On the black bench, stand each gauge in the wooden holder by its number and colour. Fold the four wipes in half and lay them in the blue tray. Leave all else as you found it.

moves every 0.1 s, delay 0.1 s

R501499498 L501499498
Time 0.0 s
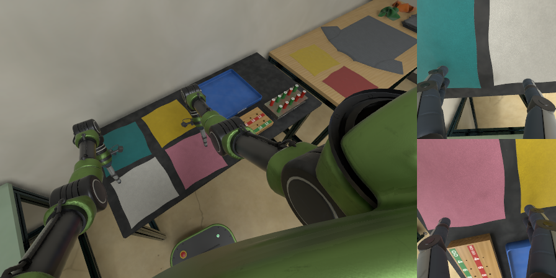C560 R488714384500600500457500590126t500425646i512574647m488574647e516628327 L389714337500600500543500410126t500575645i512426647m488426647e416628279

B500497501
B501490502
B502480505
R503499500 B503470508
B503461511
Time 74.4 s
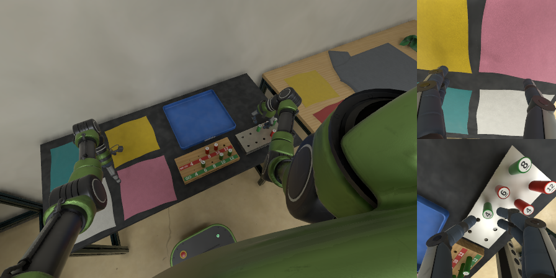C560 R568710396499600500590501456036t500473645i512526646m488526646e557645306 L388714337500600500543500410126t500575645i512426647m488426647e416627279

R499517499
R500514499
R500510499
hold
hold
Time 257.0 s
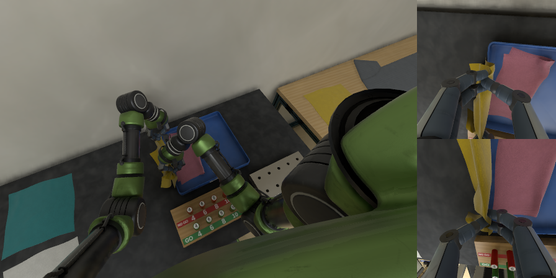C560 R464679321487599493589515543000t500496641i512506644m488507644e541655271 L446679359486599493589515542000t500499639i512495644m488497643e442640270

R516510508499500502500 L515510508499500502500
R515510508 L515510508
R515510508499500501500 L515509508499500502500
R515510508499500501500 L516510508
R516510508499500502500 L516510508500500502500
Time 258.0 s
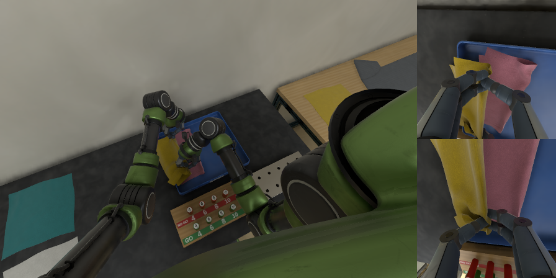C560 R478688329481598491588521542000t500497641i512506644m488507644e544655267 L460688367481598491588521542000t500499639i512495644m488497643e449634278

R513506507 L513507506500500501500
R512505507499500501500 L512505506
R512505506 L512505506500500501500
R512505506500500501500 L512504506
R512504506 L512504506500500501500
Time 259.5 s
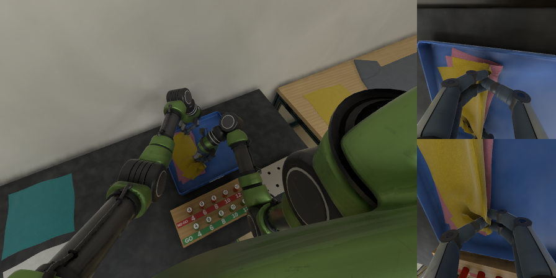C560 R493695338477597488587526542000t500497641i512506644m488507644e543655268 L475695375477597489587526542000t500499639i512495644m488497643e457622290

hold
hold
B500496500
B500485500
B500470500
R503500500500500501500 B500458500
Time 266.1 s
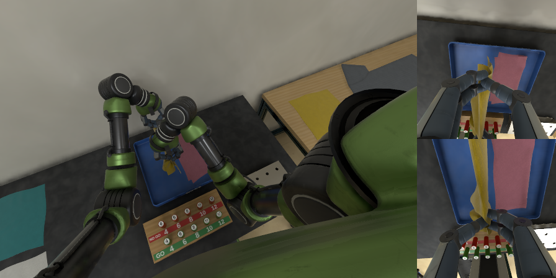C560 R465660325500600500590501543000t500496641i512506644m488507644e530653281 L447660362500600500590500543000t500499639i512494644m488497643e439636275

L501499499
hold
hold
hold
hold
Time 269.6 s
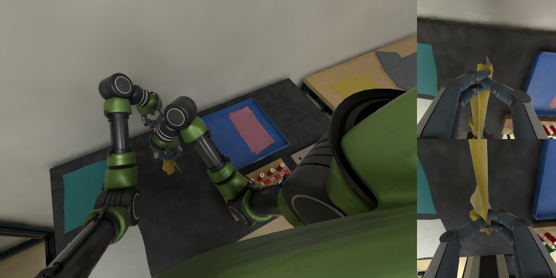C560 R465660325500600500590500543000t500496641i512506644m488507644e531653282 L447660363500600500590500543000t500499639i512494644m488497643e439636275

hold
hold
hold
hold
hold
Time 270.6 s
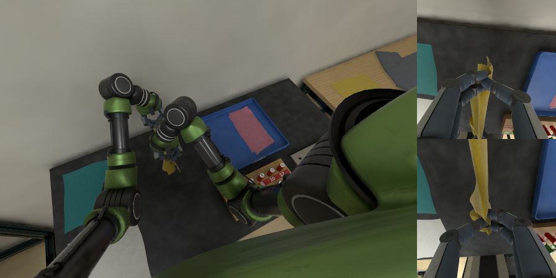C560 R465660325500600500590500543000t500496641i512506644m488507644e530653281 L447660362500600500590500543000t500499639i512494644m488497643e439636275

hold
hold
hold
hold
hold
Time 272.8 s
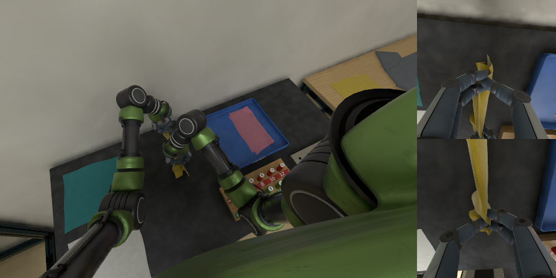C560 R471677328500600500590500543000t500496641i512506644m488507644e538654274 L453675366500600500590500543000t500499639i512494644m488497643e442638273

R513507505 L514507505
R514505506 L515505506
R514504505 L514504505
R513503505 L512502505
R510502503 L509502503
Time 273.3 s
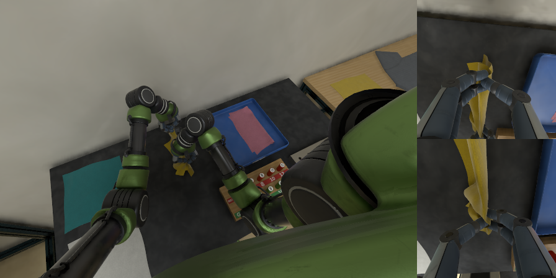C560 R477680331500600500590500543000t500496641i512506644m488507644e540654273 L459678368500600500590500543000t500499639i512494644m488497643e444637275

L505501502
R502500500
hold
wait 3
R498499498 L498499497
R495499497 L495498496
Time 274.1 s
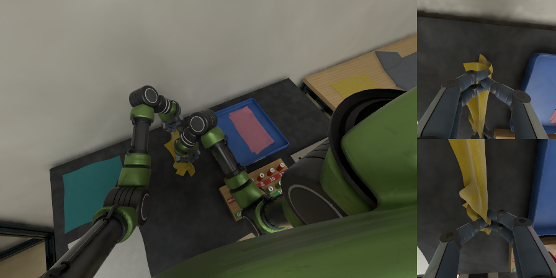C560 R479681332500600500590500543000t500496641i512506644m488507644e541654272 L461678370500600500590500543000t500499639i512494644m488497643e445636276

R492498495 L490498494
R490497494 L487497493
R489497493 L485498492
R488498493500499500500 L486498492
R488500493 L487500492
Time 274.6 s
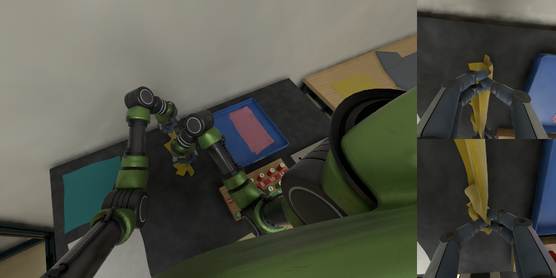C560 R476680331500600500590500543000t500496641i512506644m488507644e540654273 L457678368500600501590500543000t500499639i512494644m488497643e443637274

R489501494 L487500493
R489502494 L488502493
R490503494 L489503493
R491505494 L489505493
R492506494 L490506494
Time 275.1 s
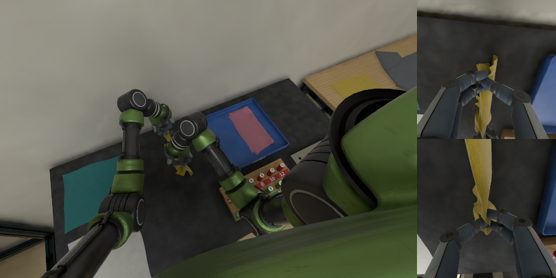C560 R471681328500600500590500544000t500496641i512506644m488507644e539654273 L452678365500600500590500543000t500499639i512494644m488497643e441639272

R493506495 L491507495
R493506496 L493507496
R494507497 L493507496
R495507497 L494507496
R496506497 L495507496
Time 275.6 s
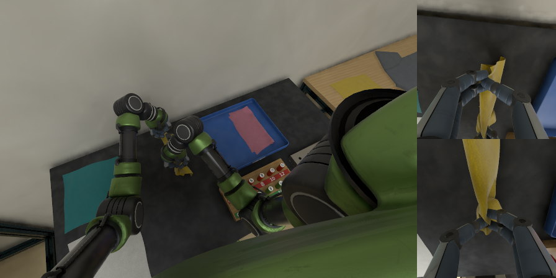C560 R468684327500600500590500544000t500496641i512506644m488507644e539654273 L448682363500600500590500543000t500499639i512494644m488497643e440640270

R498505497 L497505497
R499503498 L498503498
hold
hold
hold
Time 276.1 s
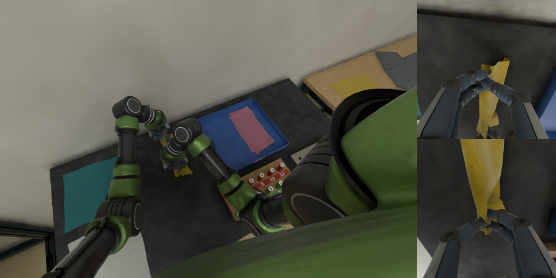C560 R467686326500600500590500544000t500496641i512506644m488507644e539654273 L446684362500600500590500543000t500499639i512494644m488497643e439640269

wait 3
R501499499
hold
hold
R503498500 L503497499
R505496500 L506495500
R509493500 L510492501
R512491500 L513490502
R514490501 L516489502
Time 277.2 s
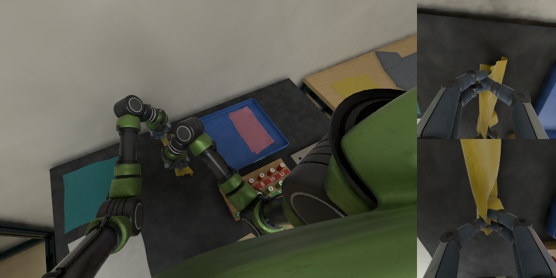C560 R469684326500600500590500544000t500496641i512506644m488507644e540654272 L449682363500600500590500543000t500499639i512494644m488497643e440640270

R514490501 L517489502
R514490501 L517489502
R514490501 L516489502
R514491502 L516490503
R514492503 L516492503
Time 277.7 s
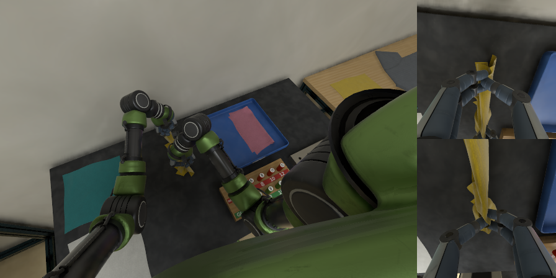C560 R475680327500600500590500544000t500496641i512506644m488507644e541655271 L455678364500600500590500543000t500499639i512494644m488497643e442639271

R514494504 L516494504
R514496504 L516495505
R513497505 L515497506
R513499505500500499500 L514499506
R512503505 L513503505
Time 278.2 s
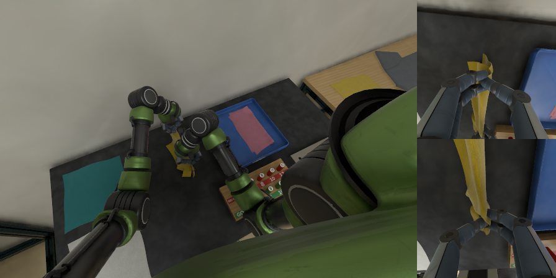C560 R481678329500600500590500544000t500496641i512506644m488507644e542655271 L462676367500600500590500543000t500499639i512494644m488497643e445638274

R510507504 L511507504
R508511503 L509511503
R507512502 L507513502
R506513502 L506514502
R506513502 L506514502
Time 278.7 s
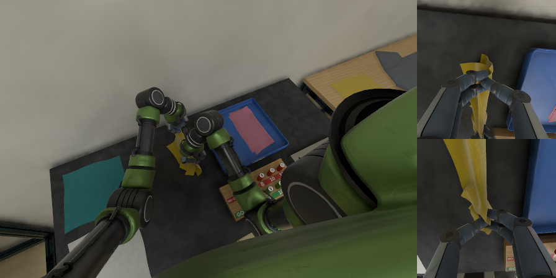C560 R485682331501600500590500544000t500496641i512506644m488507644e543655270 L466680369500600500590500543000t500499639i512494644m488497643e447637275

R506513502 L506514502
R506513501 L506515501
R506513501 L506515501
R506513501 L506515501
R505512502 L505514501
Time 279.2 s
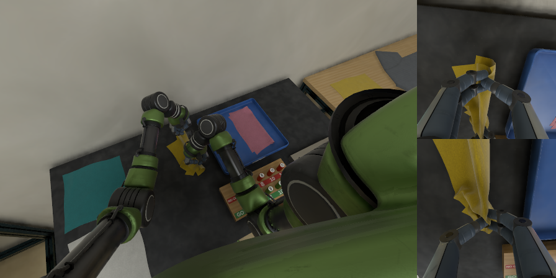C560 R487688333501600500590500544000t500496641i512506644m488507644e544655268 L469687370500600500590500543000t500499639i512494644m488497643e448636276

R505512502 L505514502
R505512501 L505515501
R505512501 L505514502
R504510501 L504512501
R503508501 L503509501
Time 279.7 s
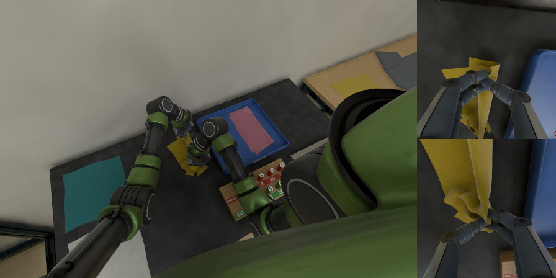C560 R490693334501600500590500544000t500496641i512506644m488507644e545655266 L471693371500600500590500543000t500499639i512494644m488497643e449635277

hold
hold
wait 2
R500498499t500515491i500486493m500485493 Lt500488493i500514493m500511494
Rt500502499i500498498m500497498 L500498499t500502500i500502498m500499499
R500497499t500486504i500512502m500511502 L500497499t500519505i500488502m500485503
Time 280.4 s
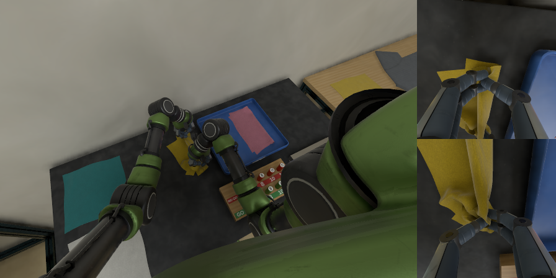C560 R490695334501600500590500544000t500496641i512506644m488507644e545655266 L472695372500600500590500543000t500499639i512494644m488497643e449635277

R500496499t500480505i500516502m500516502 L500496499t500524506i500483503m500481503
R500494499t500479504i500517502m500516502 L500494499t500521505i500484503m500483503
R500492499t500489502i500509501m500509501 L500492498
R499490498 L500490498
R499489498 L499489498
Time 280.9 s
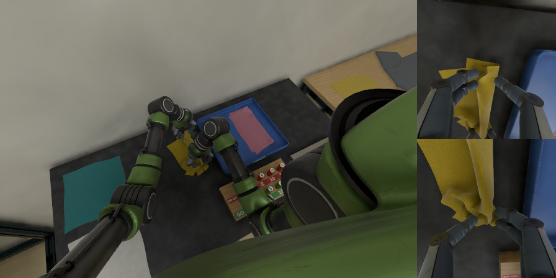C560 R491693334501600500590500544030t500475646i512523646m488523646e545655266 L472693372500600501590500543028t500523645i512478647m488478646e449635277

R499489498t500501500 L499488498
R499489497t500496500i500505500m500504500 L498488497500499500500t500504500i500495500m500495500
R496488493t500488500i500513500m500513500 L494489493500498500500t500510500i500489500m500490500
R493488488t500486500i500514500m500514500 L488490489500496500500
R490488484 L483491484500495500500i500494500
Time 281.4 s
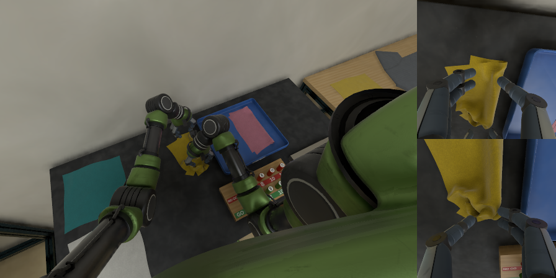C560 R490688333501600500590500544045t500468646i512531647m488530647e544655267 L471689370500600500590500545042t500530645i512471647m488471647e449636276

R488489481 L480493480500494500500
R487489479 L479493479500494500500
R487490478 L478494479500494500500
R488490478 L479494479499494500500
R488491480 L480494480499494500500
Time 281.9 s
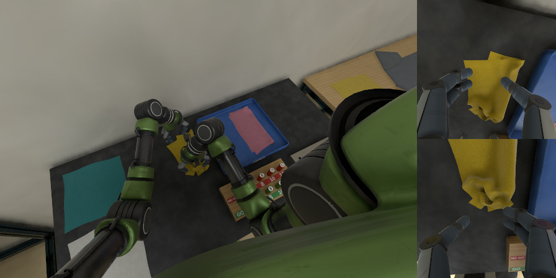C560 R485684325501600500590499544059t500461646i512538646m488538646e546655265 L463686363500600501585500552049t500534645i512468647m488467647e446641268

R492494486 L486496486
hold
R499499497
L500499499
hold
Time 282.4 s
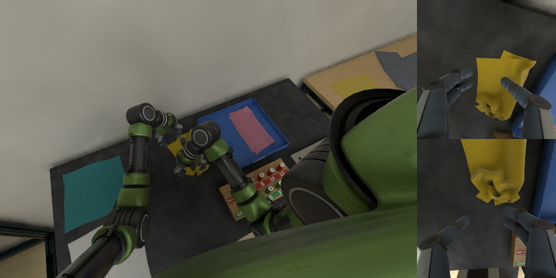C560 R482682321501600500590499544059t500461646i512538646m488538646e547654264 L458685359500600500583500556049t500534645i512468647m488467647e444644264

R500499500500501501500t500504500i500496500m500496500 L499499498i500501500
R497499504500503501500t500505500i500495500m500495500 L492499496t500496499i500504499m500503499
R494500510500507500500t500505500m500495500 L483498494501501500500t500498500i500501500m500502500
R489501519500512500500t500501500i500499500m500499500 L471497490500502500500t500495499i500504499m500504499
R485501525501516500500t500508498i500494499m500494499 L461496487500503500500t500500501i500499501m500500501
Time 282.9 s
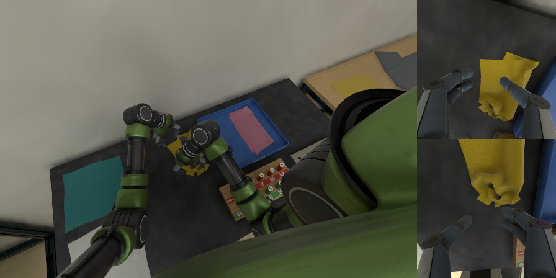C560 R481682323500600500592500539050t500466646i512534646m488533647e546655264 L455684358500600500583500555045t500532645i512470646m488469646e443644263

R482502530501518500500t500502500i500497500m500498500 L454495485500504500500i500499500
R482502531501518500500t500507499i500495500m500495500 L452495485500504500500
R482503530500519500500t500498501i500500501m500500501 L453496484500504500500t500501500
R482505529501519500500 L457496485500503500500
R481508528501520500500 L464497487500503500500
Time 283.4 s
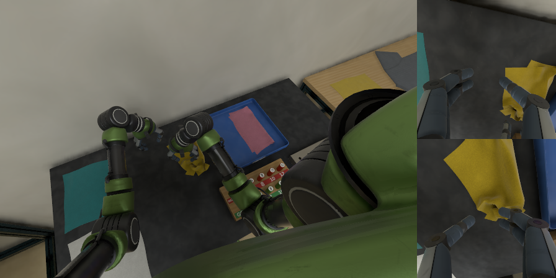C560 R474683336500600500599500514042t500470645i512530647m488530647e541654272 L436683352500600501586499551046t500532646i512469646m488469647e437645260

R481511527501519500500i500501500m500501500 L473498490500503500500
R481513526501519500500 L479499492499503500500
R482514525501519500500 L481499493500503501500
R482515524501519500500 L482499493500503501500
R482515523500519500500 L483499492500503500500
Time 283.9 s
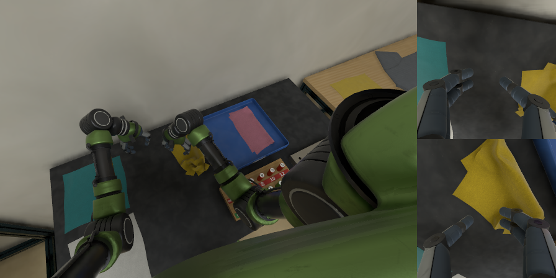C560 R465689348501600500599499485046t500468646i512531647m488531647e535654279 L424682348500600501588499547046t500532645i512469646m488469647e433646258

R484516521500517500500 L485499493500503500500
R486517517501514500500 L487499494
R492517510501509500500
R496516504
R500513500
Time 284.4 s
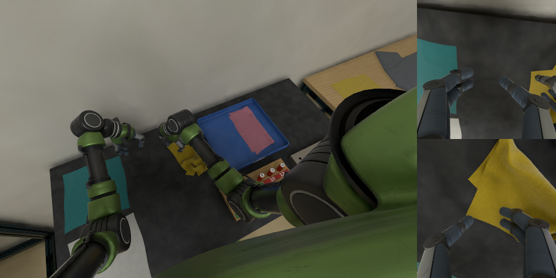C560 R460696356502600499593498464046t500468646i512531647m488531647e531652284 L419682346500600501590499544046t500532645i512469646m488469647e431645258

R501510499
R501507499
R500504500 L500500499
hold
hold
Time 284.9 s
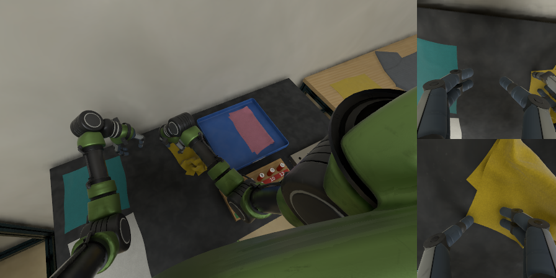C560 R459700356501600500593499464046t500468646i512532647m488531647e531652284 L419682346500600501590500544046t500532645i512469646m488469647e431646258

Rt500499500
hold
R501502499i500499500
hold
Rt500498500i500498500
hold
L501499500
hold
Ri500498500
Rt500498501
Rm500500499
hold
Rt500503500i500497500m500497500
Rt500511498i500492499m500491499
Rt500518495i500486497m500486497
Rt500518495i500486497m500486497
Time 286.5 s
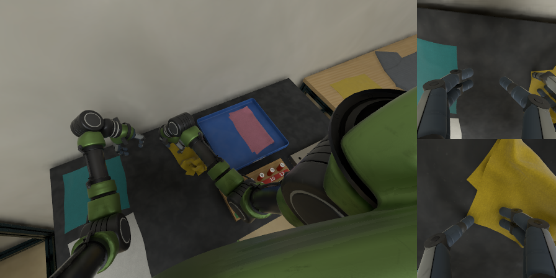C560 R459700356501600500593499464041t500471645i512529646m488528646e531652284 L419682346500600501590500544046t500532645i512469646m488469647e431645258

Rt500512497i500488498m500489498
R501500499t500503500i500494500m500495500
Ri500498501m500499501 L501499499500501500500
Rt500494503i500503502m500504502
Rt500490504i500507502m500508502
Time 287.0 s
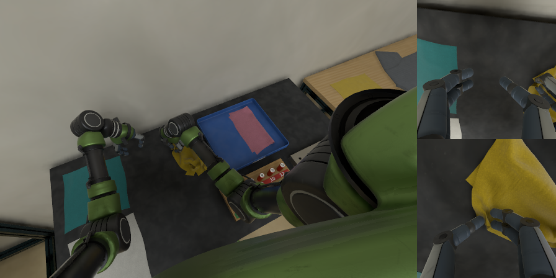C560 R459700356501600500593499464010t500488641i512515644m488514644e531652284 L419682346500600501590500544046t500532645i512469646m488469647e431645258

Rt500489503i500508502m500509502 L500500499
Rt500491503i500509502m500508502
Rt500491502i500507501
Rt500492502i500507501m500504501
Rt500492502
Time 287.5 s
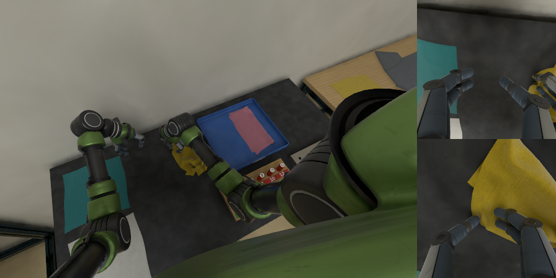C560 R459700356501600500593499464026t500479645i512522646m488523646e531652284 L419682346500600501590500543046t500532645i512469646m488469647e431645258

Rt500501500i500499500m500499500
Rt500509497i500492498m500492498
Rt500517494i500486496m500486496
Rt500519493i500485496m500485495
Rt500511496i500490498m500489497
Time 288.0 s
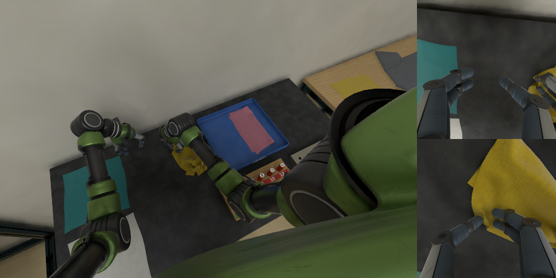C560 R459700356501600500593499464010t500488641i512515644m488515644e531652284 L419682346500600500590499543046t500532645i512469646m488469647e431645258

Rt500502501i500497500m500497500
Rt500496504i500501502m500501502
Rt500495504i500502502m500502502
Ri500502502m500502502
Ri500502501
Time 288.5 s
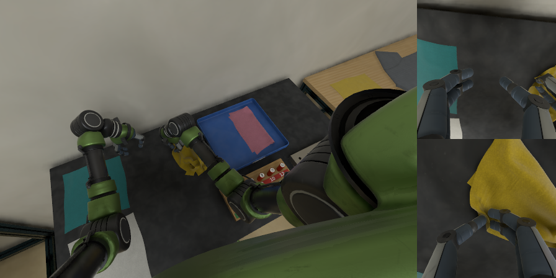C560 R459700356501600500593499464003t500491643i512511645m488511645e531652284 L419682346500600500590500543046t500532645i512469646m488469647e431645258

Rt500497501i500502501m500502501
Rt500497501m500502501
Rt500496502i500503501m500503501
Rt500494502i500505501m500505501
Rt500492502i500506501m500507501
Rt500491502i500506501m500506501
Rt500491502i500505501m500506501
Rt500494502i500502501m500502501
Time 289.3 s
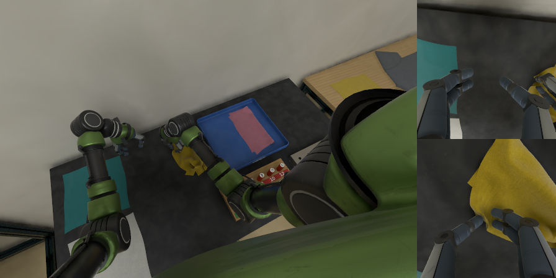C560 R459700356501600500593499464016t500484644i512517646m488517646e531652284 L419682346500600501590500543046t500532645i512469646m488469647e431645258

Rt500498501
Rt500504499i500496499m500496499
Rt500509497i500492498m500492498
Rt500511496i500490497m500490497
Rt500516493i500487495m500486495
Rt500514493i500488495m500487495 L501499499
Rt500511495i500490496m500490496
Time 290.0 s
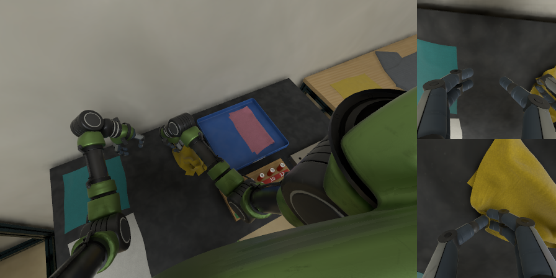C560 R459700356501600500593499464000t500495641i512509644m488509644e531652284 L419682346500600500590500543046t500532645i512469646m488469647e431645258

Rt500512494i500490496m500489496
Rt500516491i500485494m500485494
Rt500517490i500485493m500484493
Ri500485493
Rt500518490i500485493
Rm500485493
hold
Ri500484492m500484492
Rt500518489
hold
Lt500502500i500498500m500498500
R501498499
R501496499
R501492500
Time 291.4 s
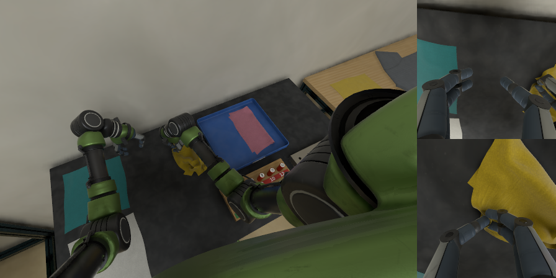C560 R459700356501600500593499464000t500497641i512507644m488507644e531652284 L419682346500600500590500543049t500534645i512468646m488468647e431645258

R501489500
R501486500m500484492
R502485500
R504485501500499500500 L502499500
R507484503500497500500 L503499500
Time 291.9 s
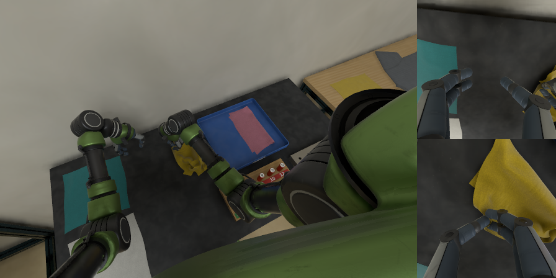C560 R460695356501600500593499464000t500497641i512507644m488506644e531652284 L419682346500600500590499543050t500534645i512467646m488467647e431645258

R511484506500494500500 L505499501
R514483508500492500500 L507499502
R516484510500491500500 L508499503
R516484510500490500500 L509500503
R517484510500490500500 L508500503
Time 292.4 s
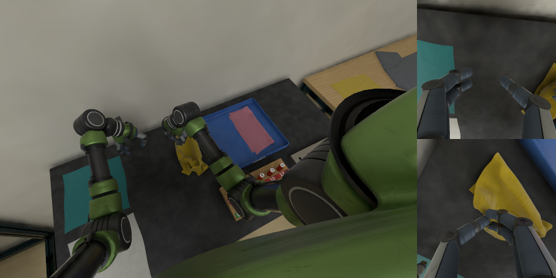C560 R465689359501600500596499473000t500497640i512507644m488506644e531652286 L421682347500600500590500543050t500534645i512467646m488467647e432645259

R517483510500490500500 L508499503
R517484510500490501500 L508499503
R517485511500490501500 L509499503
R518487511500490500500 L511499504
R519488512500489500500 L513499505
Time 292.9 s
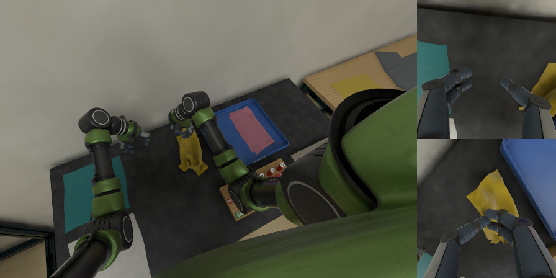C560 R472682364500600500599500488000t500497640i512507644m488506644e531651289 L424682348500600500590500543050t500534645i512467646m488467647e433645259

R521490513500488500500 L516499507
R521491514500486500500i500483492 L519499508
R522493515500486500500 L522499509
R522494516500485499500 L523499510
R522496516499486499500 L523499510
